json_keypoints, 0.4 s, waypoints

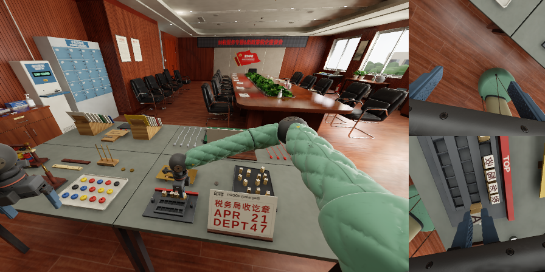R 670 -56 108, 0 0 -100, 92 -40 0, 15. L 593 433 291, 0 0 -100, 0 -100 0, 110. Camera 150 -21 736, 84 -25 -48, -28 -96 1
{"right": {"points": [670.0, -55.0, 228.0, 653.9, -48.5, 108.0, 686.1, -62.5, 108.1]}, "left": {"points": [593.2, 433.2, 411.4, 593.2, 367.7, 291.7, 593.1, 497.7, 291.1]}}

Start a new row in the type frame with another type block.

{"right": {"points": [668.9, -51.6, 221.7, 659.7, -47.3, 101.7, 678.1, -55.5, 101.7]}, "left": {"points": [594.1, 431.3, 412.8, 594.0, 366.5, 292.7, 593.8, 496.5, 292.9]}}
